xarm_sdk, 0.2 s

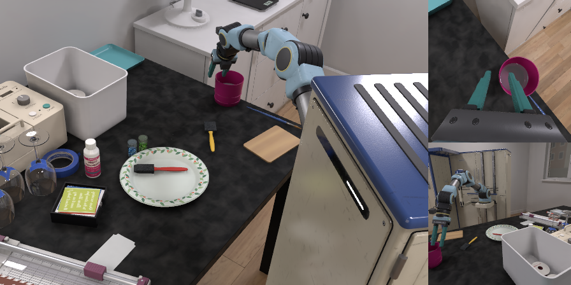R 256 -951 124, 3 -50 -86, -100 -5 0, 40. Camera 640 564 1032, -20 -76 -62, -98 19 8
arm.set_servo_cartesian([256.2, -951.3, 124.4, -179.8, -30.3, -87.3])
arm.set_gripper_position(425)

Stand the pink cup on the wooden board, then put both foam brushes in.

arm.set_servo_cartesian([257.9, -959.2, 98.4, -179.9, -30.5, -87.3])
